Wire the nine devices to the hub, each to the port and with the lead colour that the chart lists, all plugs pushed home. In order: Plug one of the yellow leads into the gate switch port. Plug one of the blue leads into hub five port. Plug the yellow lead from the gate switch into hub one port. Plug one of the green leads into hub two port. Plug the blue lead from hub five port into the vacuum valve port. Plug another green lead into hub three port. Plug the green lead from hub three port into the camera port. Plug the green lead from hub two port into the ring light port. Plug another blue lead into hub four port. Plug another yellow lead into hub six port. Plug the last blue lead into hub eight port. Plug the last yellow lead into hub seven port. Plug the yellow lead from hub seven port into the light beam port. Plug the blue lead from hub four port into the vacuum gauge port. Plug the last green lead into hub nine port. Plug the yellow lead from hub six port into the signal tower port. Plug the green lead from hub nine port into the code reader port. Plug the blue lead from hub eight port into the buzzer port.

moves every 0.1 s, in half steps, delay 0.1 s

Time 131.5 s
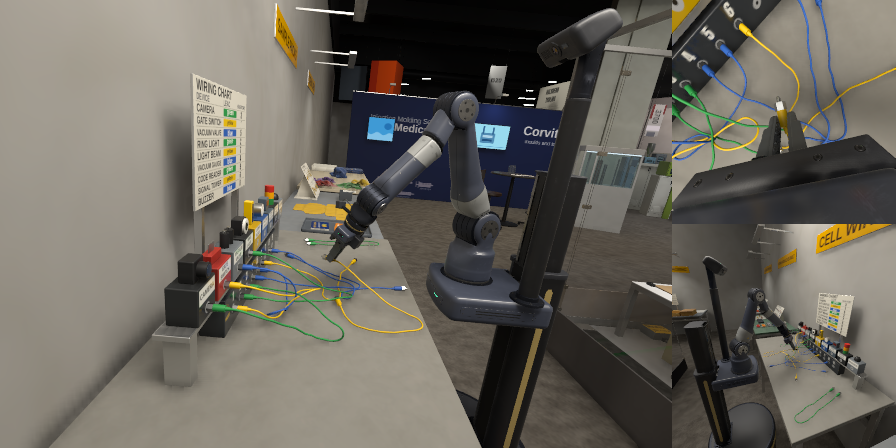C515 R500593491457587523549501587012e578477495

R421526576500464500500
R428524571500468500500
R432522567500470500500
R432524565500470498500
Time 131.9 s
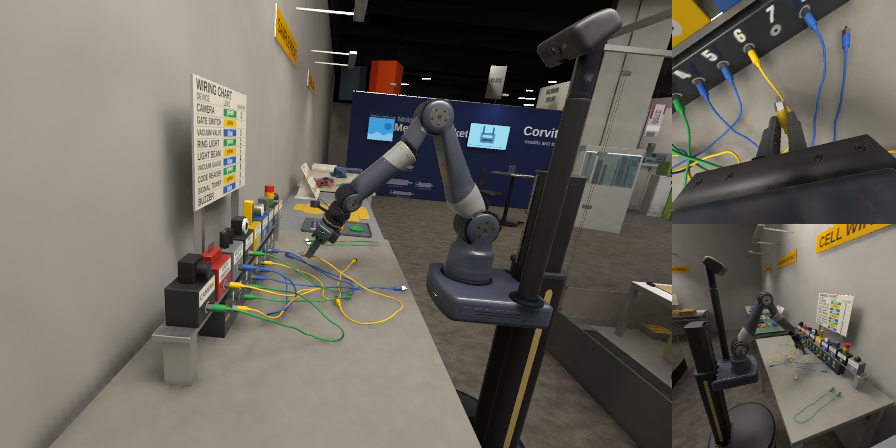C515 R483598508454588512524500597012e567482505

R430528555500474498500
R423532548500478500500
R429530531502486500500
R441524515
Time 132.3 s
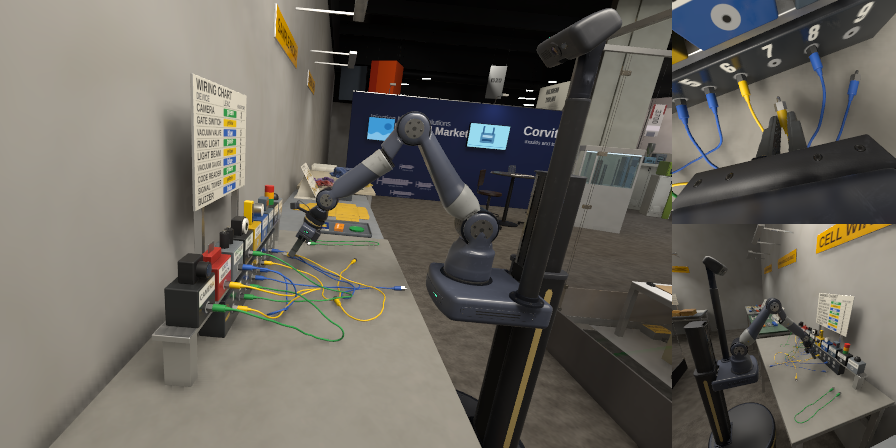C515 R467605521454589502505501600012e554492514

R466512504500498502500
R488504500
hold
hold
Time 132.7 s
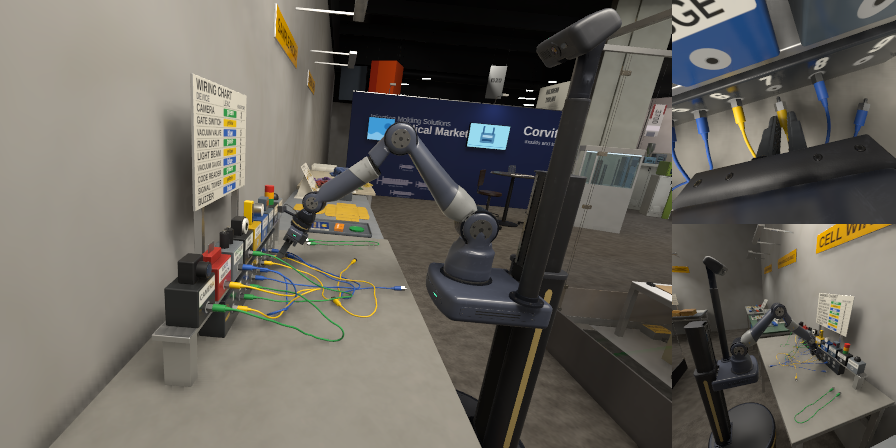C515 R458608523453588501502500600012e548498515

hold
hold
hold
hold
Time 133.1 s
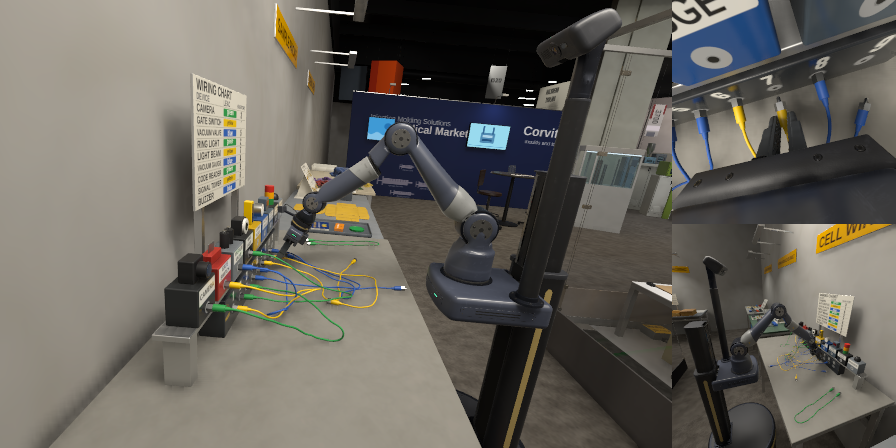C515 R458608522453588501502500600012e548498515

hold
hold
hold
hold
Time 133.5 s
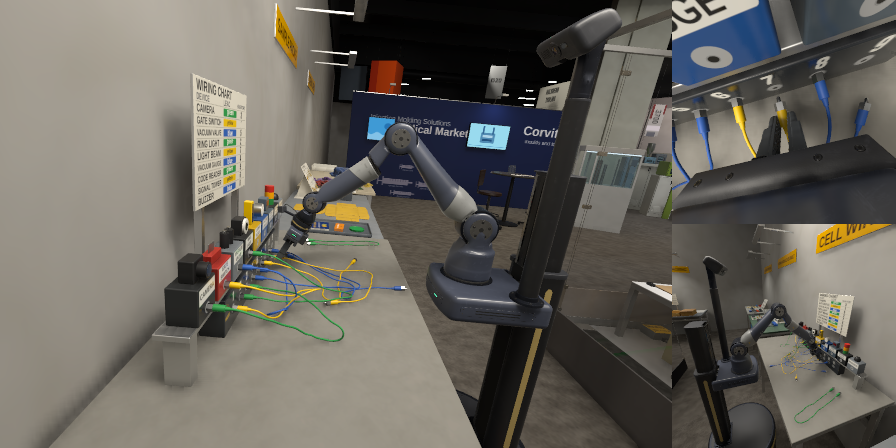C515 R458608522453588501502500600012e548498515

hold
R498498500
R492498501
R490500501500500498500
